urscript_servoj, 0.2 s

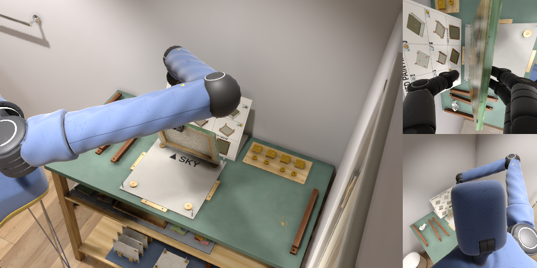R joints 107 34 -118 110 -60 -5 -37, 782 -130 302, 23 9 -97, -90 -35 -25, 61, tips 0 -35 176, 15 48 178, -15 48 178. Torso joints 929. Base. Camera -155 -1166 1571, 51 50 -70, 74 -68 5
servoj([1.8612, 0.5984, -2.0562, 1.9259, -1.0425, -0.0894, -0.6505])
rq_move(153)
set_thumb([0.000, -0.035, 0.176])
set_index([0.015, 0.048, 0.178])
set_middle([-0.015, 0.048, 0.178])
set_torso([0.929])
set_base([0.000, 0.000, 0.0000])

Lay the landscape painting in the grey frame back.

servoj([1.8588, 0.6273, -2.0588, 1.9789, -1.0208, -0.1540, -0.6466])
rq_move(151)
set_thumb([0.000, -0.036, 0.176])
set_base([0.000, 0.000, -0.0001])
